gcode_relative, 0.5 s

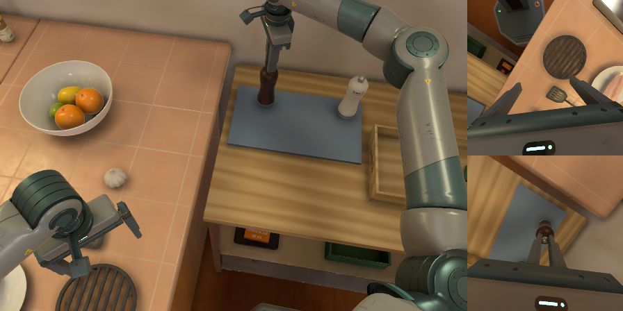R 737 -419 195, 0 -1 -100, 92 -38 1, 17. L 482 201 258, 0 0 -100, 0 100 0, 128. Base. Camera 183 100 988, 40 -28 -87, -56 -83 1

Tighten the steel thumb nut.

T1 G91 G1 X0.1 Y0.2 Z-0.2 A0.1 B-0.1 C-59.8 S0.0
